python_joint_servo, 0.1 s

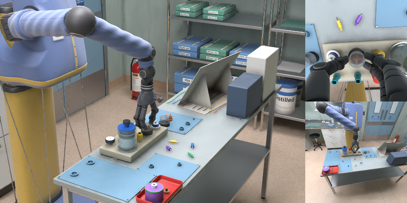R joints 105 22 -122 111 -61 4 -87, 676 -51 61, 0 0 -100, -11 -99 0, 39, tips 0 -31 176, 15 30 178, -15 31 178. Torso joints 794. Base. Camera 1766 -1876 1052, -46 80 -38, 87 50 0
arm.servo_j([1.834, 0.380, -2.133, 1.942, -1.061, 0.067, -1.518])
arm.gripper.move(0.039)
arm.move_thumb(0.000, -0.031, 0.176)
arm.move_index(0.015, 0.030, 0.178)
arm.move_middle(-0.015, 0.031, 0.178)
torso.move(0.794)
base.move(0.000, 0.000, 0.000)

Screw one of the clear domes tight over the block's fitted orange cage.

arm.servo_j([1.800, 0.399, -2.088, 1.936, -1.102, 0.052, -1.088])
arm.gripper.move(0.024)
arm.move_thumb(0.000, -0.009, 0.169)
arm.move_index(0.015, 0.015, 0.173)
arm.move_middle(-0.015, 0.014, 0.173)
torso.move(0.795)
